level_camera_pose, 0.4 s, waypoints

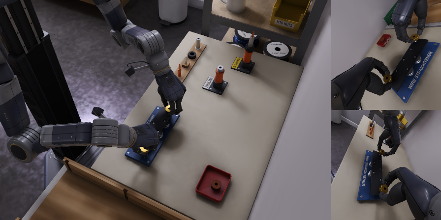R -84 916 550, 0 100 0, 80 -1 60, 22, tips 16 28 124, 24 64 125, 7 65 125, -10 42 56, -22 41 51. L -4 917 706, 0 100 0, -60 0 80, 22, tips 15 -29 124, 24 -66 125, 6 -66 125, -10 -42 56, -22 -42 51. Base. Camera 1833, -1 80 61, 100 2 0
R479729387500600500580499560022t500500500i500500500m500500500r500500500l500500500 L499729427500600500440500580022t500500500i500500500m500500500r500500500l500500500 B500500500

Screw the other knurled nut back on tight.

R479730387501600499591499541007t501517495i499493498m500491496l501499501 L499731427500600500459500591007t502484495i499508498m500509497r500500501
